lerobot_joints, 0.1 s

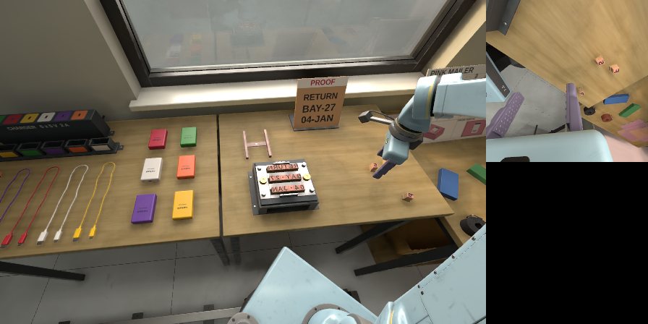R joints -12 21 5 105 -20 63 82, 508 131 178, 1 0 -100, 99 17 1, 72. Torso joints 501. Base. Camera -4 229 628, 45 35 -82, 62 -78 0
{"j1.pos": -12.3, "j2.pos": 20.8, "j3.pos": 5.2, "j4.pos": 105.0, "j5.pos": -19.6, "j6.pos": 62.8, "j7.pos": 82.2, "grip.pos": 100, "t1.pos": 501.2, "forward.pos": 0.0, "left.pos": 0.0, "turn_left.pos": 0.0}

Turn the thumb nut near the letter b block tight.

{"done": true}
